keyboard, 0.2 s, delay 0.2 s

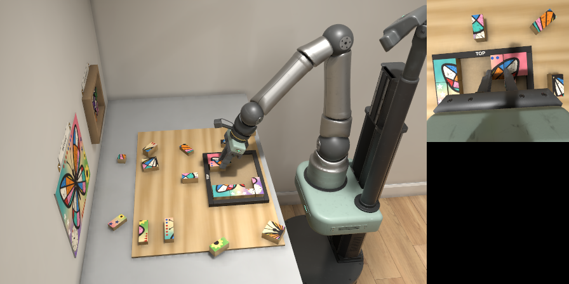R 40 1014 1134, -41 91 -4, -10 0 99, 26. Base. Camera 1066, 0 63 78, 100 -1 0

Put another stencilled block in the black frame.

> f1 x6
